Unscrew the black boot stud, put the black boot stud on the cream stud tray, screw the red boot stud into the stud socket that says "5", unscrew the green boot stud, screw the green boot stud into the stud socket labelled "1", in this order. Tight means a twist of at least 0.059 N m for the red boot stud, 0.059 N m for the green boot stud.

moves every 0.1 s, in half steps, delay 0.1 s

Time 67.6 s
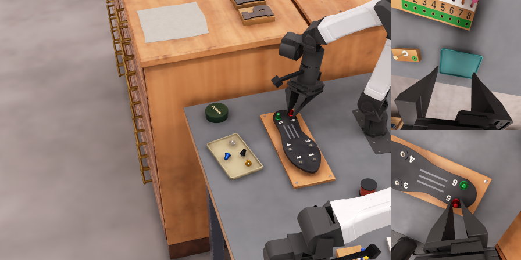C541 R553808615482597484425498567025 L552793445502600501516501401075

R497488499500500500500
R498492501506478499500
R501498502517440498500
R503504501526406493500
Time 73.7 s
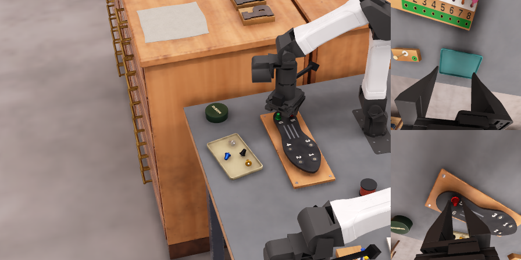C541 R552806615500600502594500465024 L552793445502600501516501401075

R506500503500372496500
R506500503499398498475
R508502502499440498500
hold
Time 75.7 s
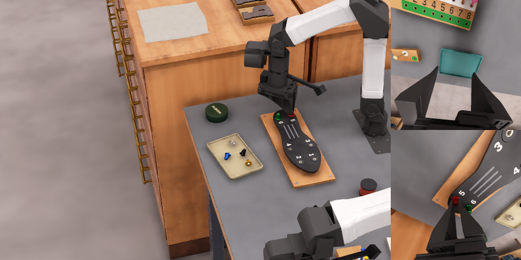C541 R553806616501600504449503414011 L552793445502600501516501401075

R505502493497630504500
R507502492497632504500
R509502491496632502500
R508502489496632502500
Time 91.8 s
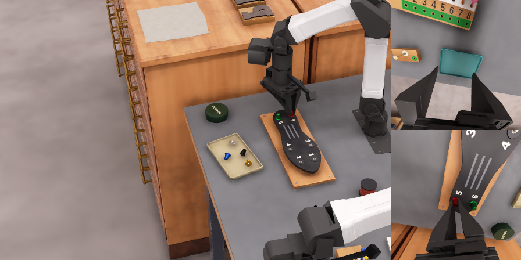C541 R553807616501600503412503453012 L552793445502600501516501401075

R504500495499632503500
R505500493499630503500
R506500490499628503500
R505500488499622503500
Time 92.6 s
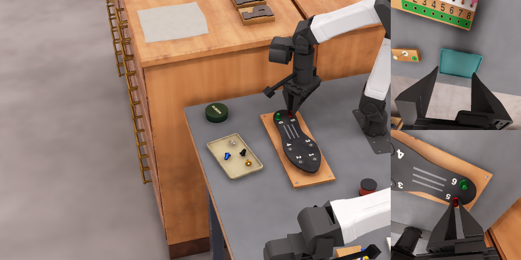C541 R553807615501600503425499567012 L552793445502600501516501401075

R507500492497500499513
hold
hold
hold
R504500495497476499500
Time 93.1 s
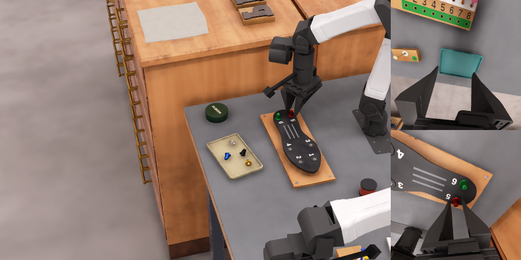C541 R553807615501600503425499567025 L552793445502600501516501401075

R496498502497432499500
R489496504497394499500
R484496504497376499500
R487498500497370499500
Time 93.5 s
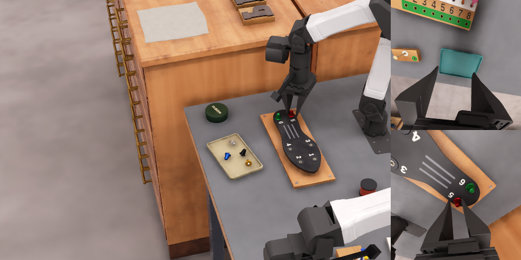C541 R553807615502600503403501524025 L552793445502600501516501401075

R492500502497368499500
R494500501497368499500
R496498500496366497500
R493498499496366497500
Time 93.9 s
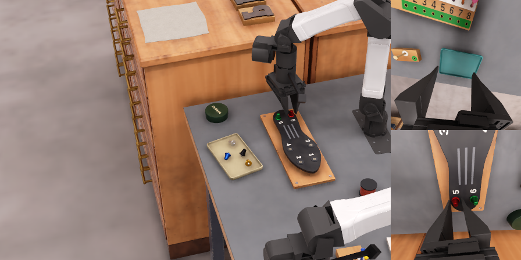C541 R553807616501600502419502442025 L552793445502600501516501401075

R493498499498370496500
R497498499498368496500
R502498499499366498500
R500500500499368498500
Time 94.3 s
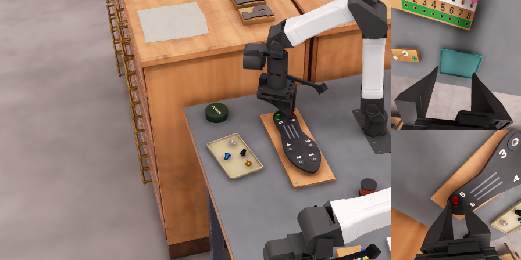C541 R553807616501600502481502402025 L552793445502600501516501401075

R502500499499368498500
R502498499499368498500
R498496501500368500500
R497498499500368500500
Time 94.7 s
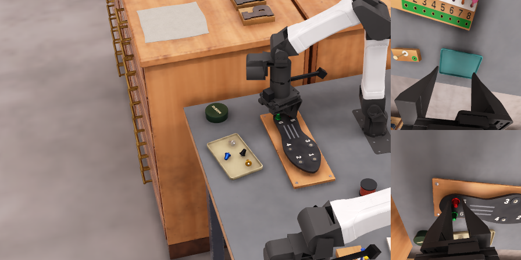C541 R553807616501600502570501429025 L552793445502600501516501401075

R502498499499370498500
R504498500498370496500
R506500503498370496500
R506502503498396496475
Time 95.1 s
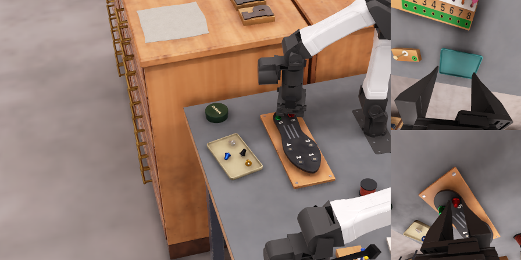C541 R552807616501600502600499496025 L552793445502600501516501401075

R507502501499442498500
hold
hold
R504500498500524500500
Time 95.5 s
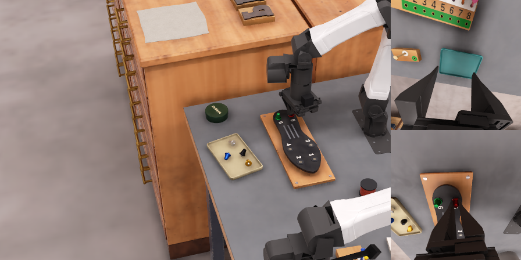C541 R552807616500600502591499541012 L552793445502600501516501401075

R495498491501568502500
R492498493499608503500
R494498497499628503500
R495498498500630504500
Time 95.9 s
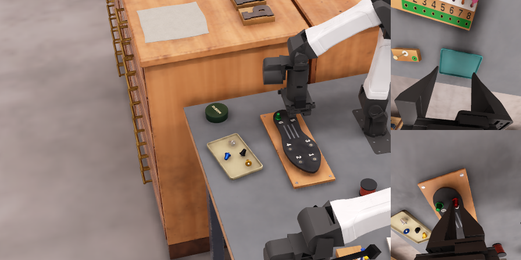C541 R552807616500600503600500505012 L552793445502600501516501401075

R494500497498630505500
R495500496498632505500
R495500496497634504500
R495500496497634504500
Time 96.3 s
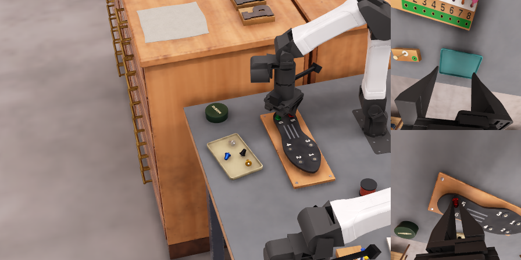C541 R553807616501600503569502428012 L552793445502600501516501401075

R495500496499632503500
R497500495500632504500
R500500496500634504500
R500500496498632505500
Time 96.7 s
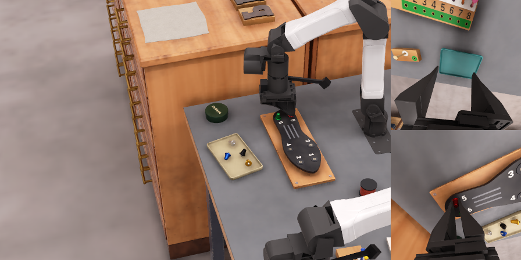C541 R553807616502600503479504402012 L552793445502600501516501401075

R501500497498632505500
R501500497501632506500
R501500497501632506500
R503500496500634504500
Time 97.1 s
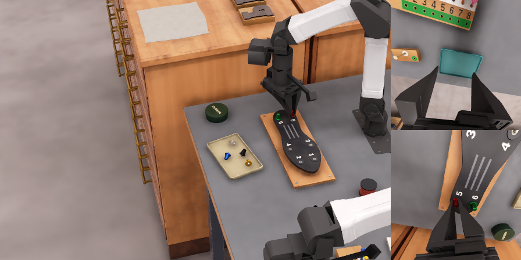C541 R553807616502600502418503443012 L552793445502600501516501401075

R505500497499632503500
R507500496500630500500
R507500492501628502500
R507500492500604500500
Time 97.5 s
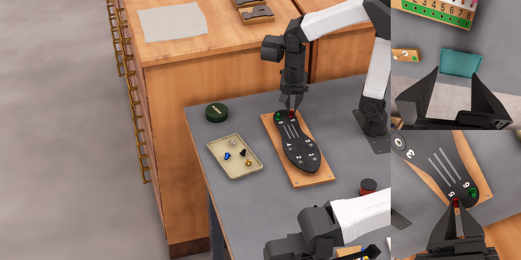C541 R553807615501600502403501526012 L552793445502600501516501401075

R509500495500560500500
R511500494
hold
hold
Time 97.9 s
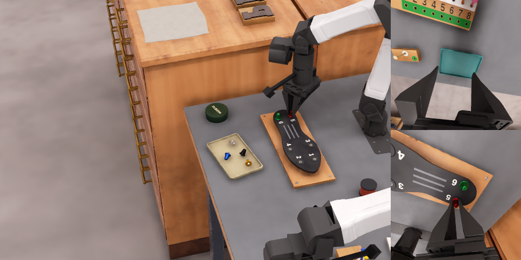C541 R553807615501600502426499567012 L552793445502600501516501401075

R512500493498500496513
hold
hold
hold
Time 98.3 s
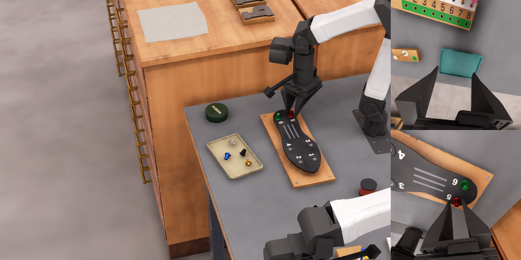C541 R553807615502600502426500567025 L552793445502600501516501401075

R503500501500474500500
R497500511502432499500
R492500514502392499500
R486500512502374499500
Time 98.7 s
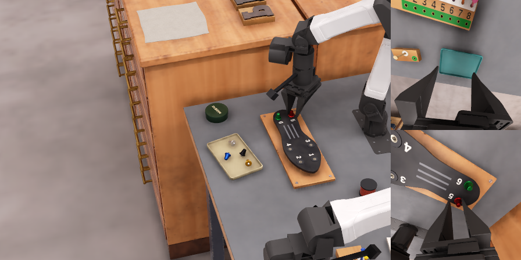C541 R554808615502600502415500552025 L552793445502600501516501401075

R488500507501368497500
R489500506500368496500
R491498505500366496500
R496498505500368496500
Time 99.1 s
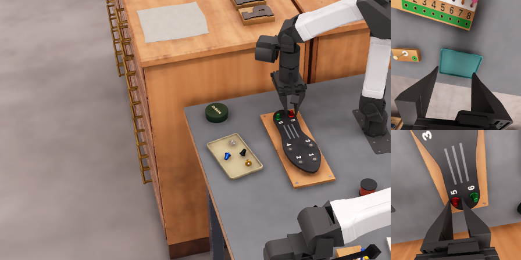C541 R553808616501600503404502471025 L552793445502600501516501401075

R497498504500370496500
R496498502499368494500
R496496502499368494500
R500496500500368496500
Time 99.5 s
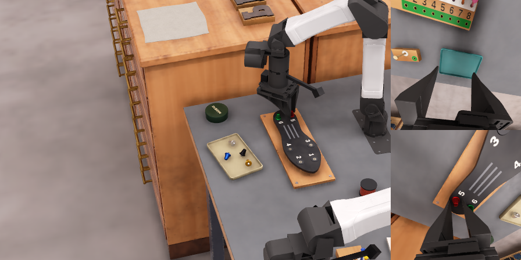C541 R553807616501600503470503405025 L552793445502600501516501401075

R501496502501368497500
R501496502501368497500
R501496502501370497500
R500496500501370497500
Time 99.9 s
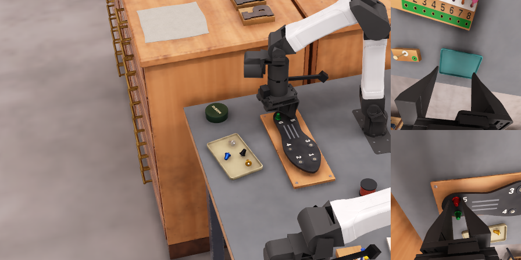C541 R552807616501600503545502411025 L552793445502600501516501401075

R503496501501370497500
R504498500501368497500
R506498503500370496500
R506500506502370495500
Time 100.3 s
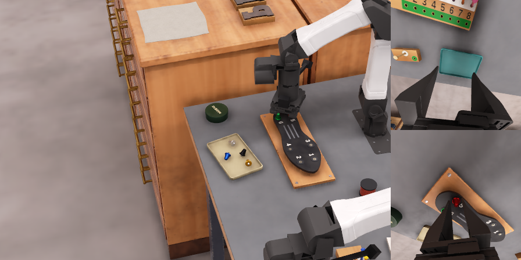C541 R552807616501600503599500485025 L552793445502600501516501401075

R506500506502396495475
R506500503501442497500
hold
hold
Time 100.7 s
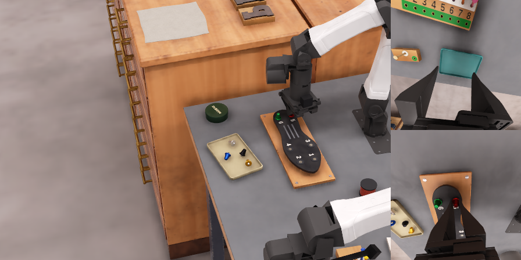C541 R552807616501600503592498540012 L552793445502600501516501401075

R504500503502524499500
R495498496502568504500
R492496498501608506500
R492496502501628506500
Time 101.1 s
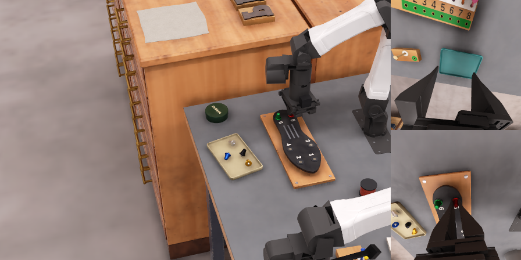C541 R552807616500600503599499516011 L552793445502600501516501401075

R493496504501632506500
R492496502501632506500
R493498499501632506500
R496498500501632506500
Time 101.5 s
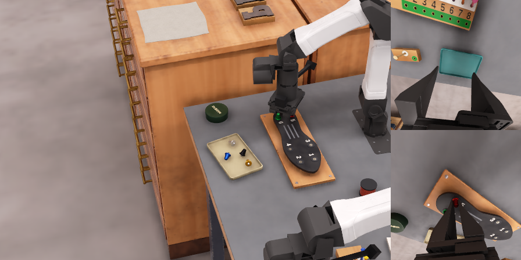C541 R553807616501600504583501444011 L552793445502600501516501401075

R496500500501632506500
R496500500501632506500
R498500501503632505500
R500500500503634505500
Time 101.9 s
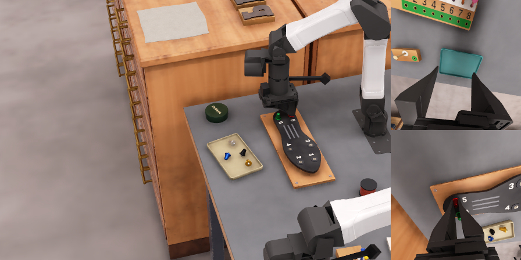C541 R553807616502600503512503401011 L552793445502600501516501401075

R500500500501634506500
R500502500501634506500
R499502503503632505500
R499502503503630505500
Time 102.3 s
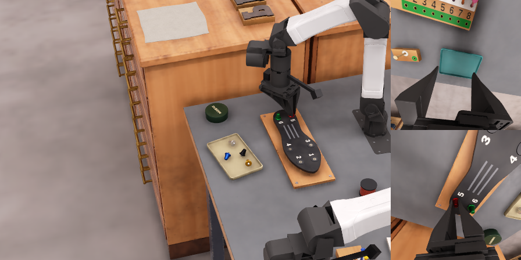C541 R554807616502600503431503428011 L552793445502600501516501401075

R502502504503632505500
R506502503504632503500
R507502501504632503500
R506502499504630503500
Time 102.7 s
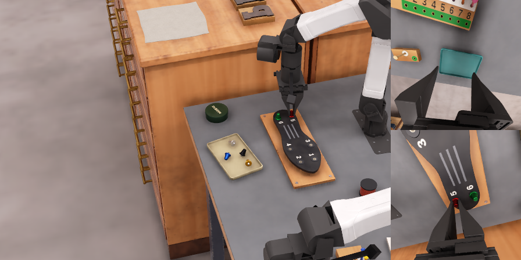C541 R553807615502600502400502504011 L552793445502600501516501401075

R508502498503604501500
R509502500502558499500
hold
hold
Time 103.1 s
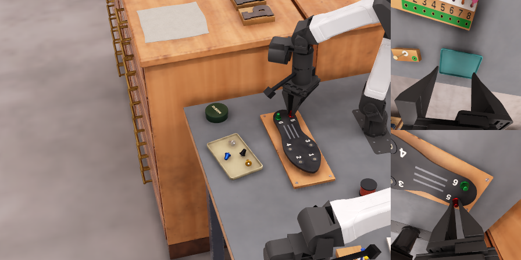C541 R553807615501600502425499566011 L552793445502600501516501401075

R512502500503502496513
hold
hold
hold
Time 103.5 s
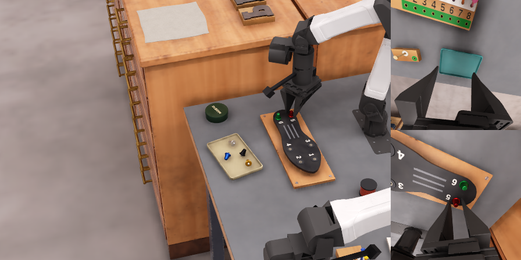C541 R553807615501600503425499566024 L552793445502600501516501401075

R509500500501492497500
R503500505501454497500
R494500510501412497500
R490500510501382497500
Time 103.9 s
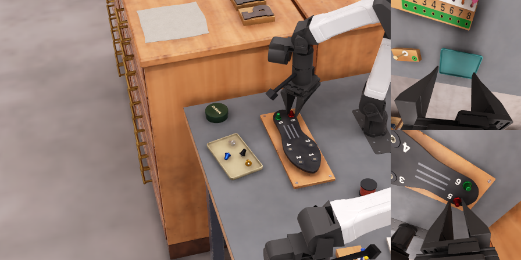C541 R554808615502600503410501544024 L552793445502600501516501401075

R490498507501370497500
R494498506501366497500
R491500505501366497500
R493500504500366496500
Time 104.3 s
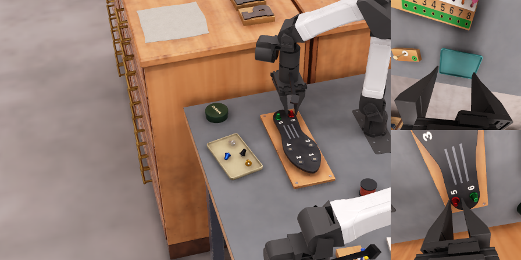C541 R553807616501600503408502461024 L552793445502600501516501401075

R495500503499368494500
R495498503499368494500
R495498503500370496500
R497496504500368496500
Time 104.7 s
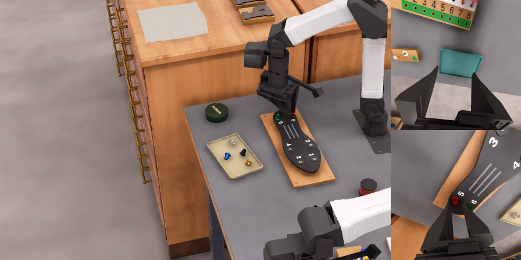C541 R553807616502600503470503405024 L552793445502600501516501401075

R501496502501366497500
R498496501501368497500
R500496500501368497500
R500496500501368497500
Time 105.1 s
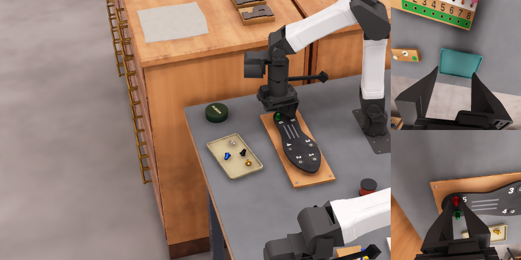C541 R552807616501600503554502416024 L552793445502600501516501401075

R501496502501368497500
R503498501501368497500
R505500502500368496500
R507500505502372495500
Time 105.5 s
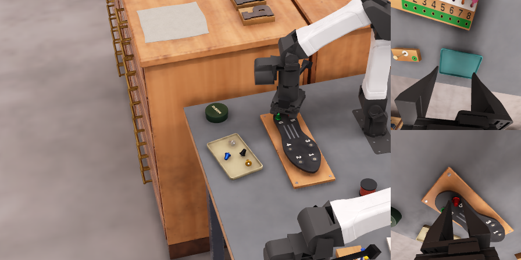C541 R552807616501600503599500485024 L552793445502600501516501401075

R508502507502378495476
R506502503500418496500
hold
R509500504501492497500
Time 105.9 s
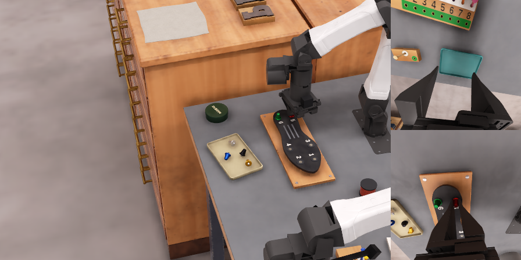C541 R552807616501600503591498540012 L552793445502600501516501401075

R506500503502506499500
R500498500501546502500
R492498498501590506500
R491498500501622506500
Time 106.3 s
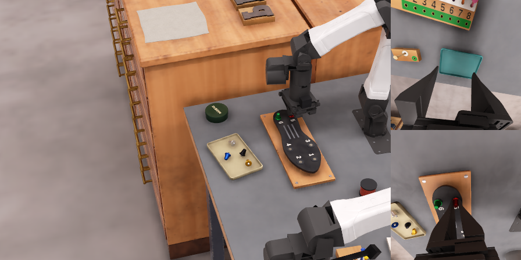C541 R552807616500600503599499516012 L552793445502600501516501401075

R493498504501632506500
R495498503501632506500
R494500501501632506500
R496500500500632504500
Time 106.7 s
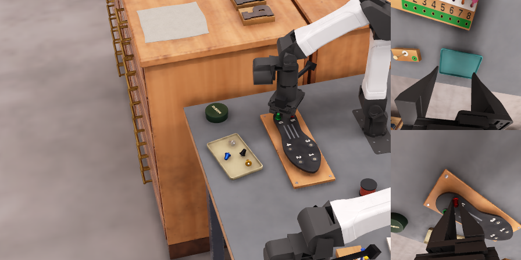C541 R553807616501600504576502435012 L552793445502600501516501401075

R496500500500632504500
R496500502502632504500
R498500501503632505500
R500500500503632505500
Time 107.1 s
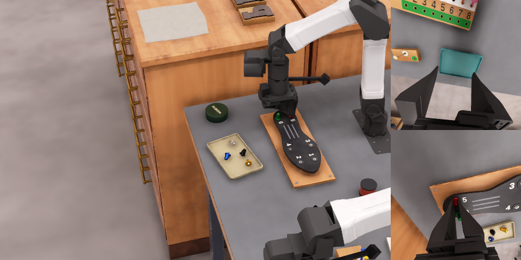C541 R553807616502600504501504400012 L552793445502600501516501401075

R504500498501632506500
R504500498501632506500
R502500499503630505500
R503500501503618505500
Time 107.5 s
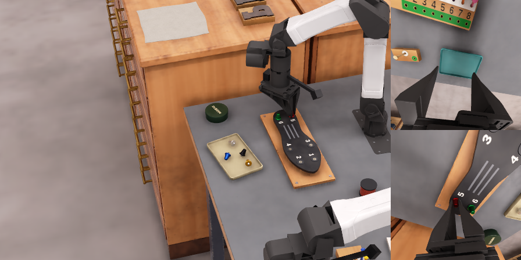C541 R553807616502600503432503427012 L552793445502600501516501401075

R501500502503608505500
R503500501502602504500
R504500500502600504500
R507500501504602503500
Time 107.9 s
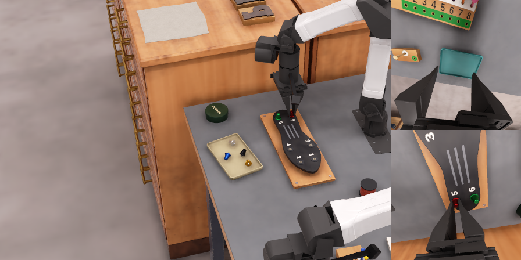C541 R553808615502600503401502488012 L552793445502600501516501401075

R509500500503600501500
R510500497501600502500
R509500495501592502500
R509502495502566499500
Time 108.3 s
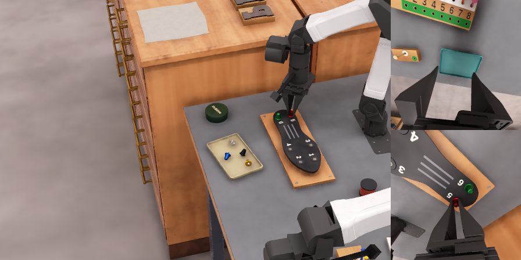C541 R553807615501600503413499550012 L552793445502600501516501401075

hold
hold
hold
R511504496498504496514
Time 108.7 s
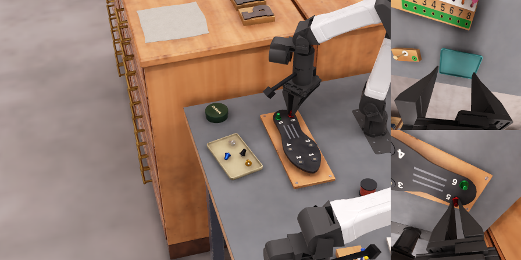C541 R553807615501600504424498566011 L552793445502600501516501401075

hold
hold
hold
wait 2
R505494497
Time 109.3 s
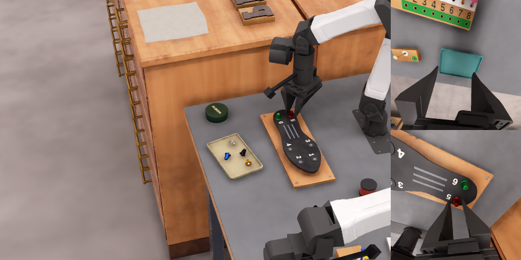C541 R553807615501600503425499566025 L552793445502600501516501401075

R500480500498506501500
R496464500496500502503
R491452500497488504500
R486454499499466503500
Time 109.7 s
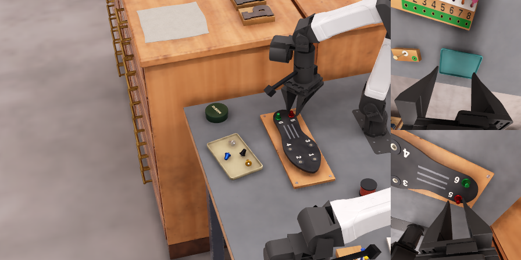C541 R554803615502600502424501564028 L552793445502600501516501401075

R479468495499440503500
R474486494500420500500
R474498494499408498500
R476502493499406498500
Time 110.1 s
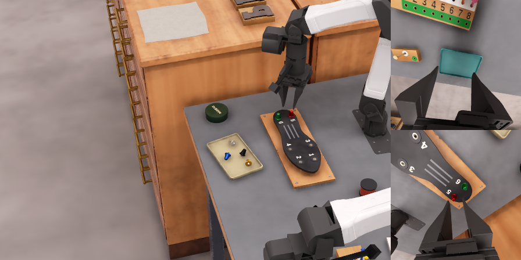C541 R550800614501600502405500531028 L552793445502600501516501401075

R477500495499406498500
R477500496499406498500
R479500495498406496500
R483500493498410496500
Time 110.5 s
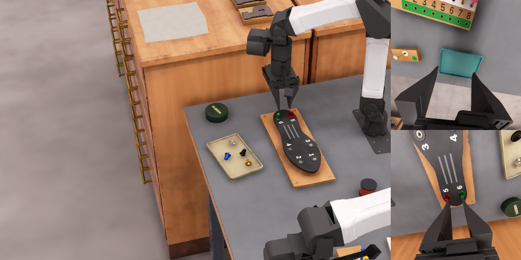C541 R547800613501600502407502462028 L552793445502600501516501401075

R481500494498418496500
R482500496499432498500
R486500499499452498500
R492500498499472498500
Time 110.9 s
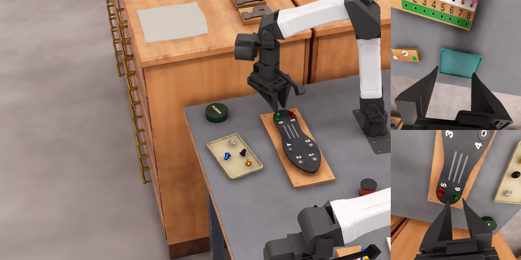C541 R544800612501600502430502428028 L552793445502600501516501401075

R495500498499486498500
hold
hold
R502510504502500499500
R505520509504502498500
